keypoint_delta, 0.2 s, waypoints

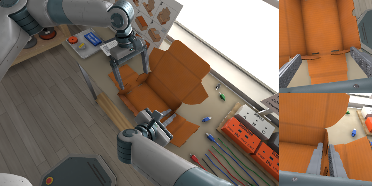R 178 531 185, 64 55 54, 64 0 -77, 16. L 24 514 343, 22 94 -25, -77 0 -64, 128. Base. Camera 601, 8 88 46, 100 -9 0

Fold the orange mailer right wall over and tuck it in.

R512427479465544479455546496 L500508498499500501499500501 B500500500
